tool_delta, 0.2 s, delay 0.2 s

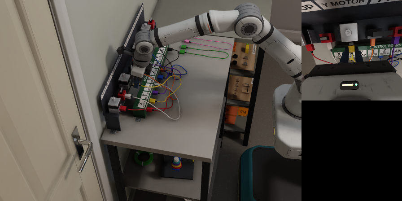R -125 1204 1212, -20 98 5, 25 1 97, 18. Base. Camera 1314, -4 73 68, 100 6 0

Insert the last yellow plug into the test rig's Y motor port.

R502499500500499500482
